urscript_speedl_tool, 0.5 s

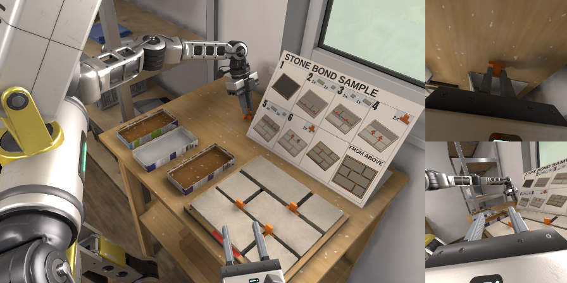R 58 583 385, -15 -17 98, 99 0 15, 52. L 124 680 946, 23 94 -24, 73 0 69, 17. Base. Camera 726, 0 66 75, 100 0 0

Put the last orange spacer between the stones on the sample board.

speedl(in_tool([0.000, 0.000, 0.000, 0.00, 0.00, 0.00]), a=5) # right
rq_move(134) # right
speedl(in_tool([-0.078, -0.187, -0.042, 0.34, 0.00, 0.90]), a=5) # left
rq_move(239) # left
set_base([0.000, 0.000, 0.000])
